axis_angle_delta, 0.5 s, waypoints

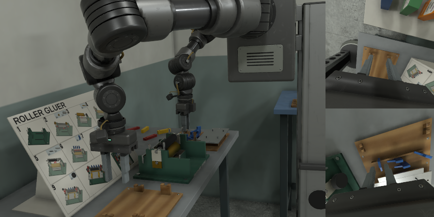R 399 -358 81, 3 -1 -100, -13 -99 0, 26. L 390 399 162, 0 0 -100, 100 -9 0, 38. Base. Camera -8 1212 527, 30 -93 -21, -95 -29 -7

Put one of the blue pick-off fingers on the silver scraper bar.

right position: 0.3 0.0 -3.2; rotation: -0.14 0.85 0.51 0.1
left position: 0.0 0.0 0.0
base: 0.0 0.0 0.0
